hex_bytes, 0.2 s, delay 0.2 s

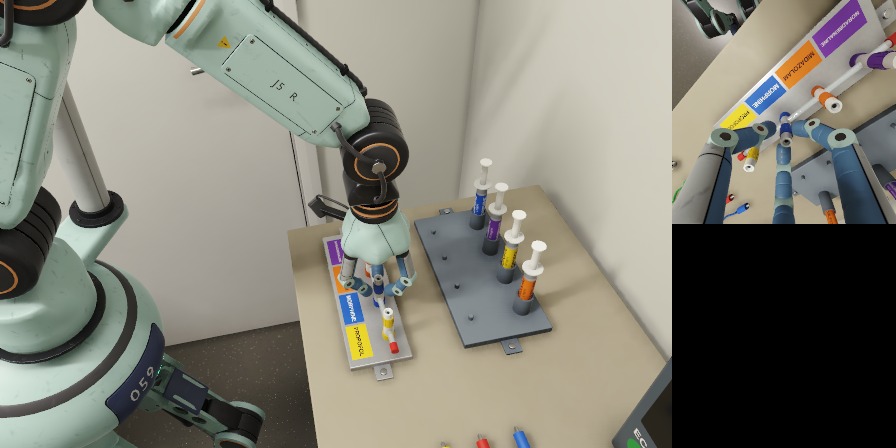R 10 587 468, 0 100 1, 88 -1 48, 22, tips 0 -19 147, 16 9 147, -16 9 147. Base. Camera 650, -6 70 71, 100 9 0

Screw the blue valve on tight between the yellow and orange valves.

8007FD8068058082D2D87800800800800800800800800800800800800
